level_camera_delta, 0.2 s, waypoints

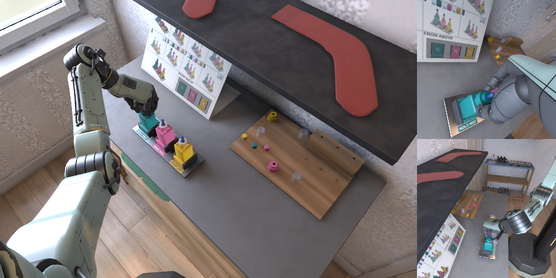R -227 758 627, 0 100 0, 100 0 -2, 15, tips 20 33 148, 21 81 150, 8 53 76, -13 51 67. Base. Camera 888, -1 83 55, 100 1 0

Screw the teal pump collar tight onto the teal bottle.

R500500501500489500499t500500500m500500500r500500500 B500500500
